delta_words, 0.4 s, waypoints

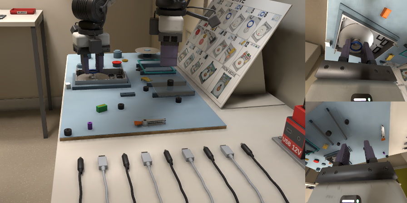R 45 211 750, 0 100 0, -2 0 -100, 41. L -168 293 908, 0 100 0, 89 0 45, 30. Base. Camera 347, 1 40 92, 100 -3 0

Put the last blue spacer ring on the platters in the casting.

R right 0 tipaway 0 L right 1 down 13 away 1 cw 1 tipleft 1 close 30 B500500500
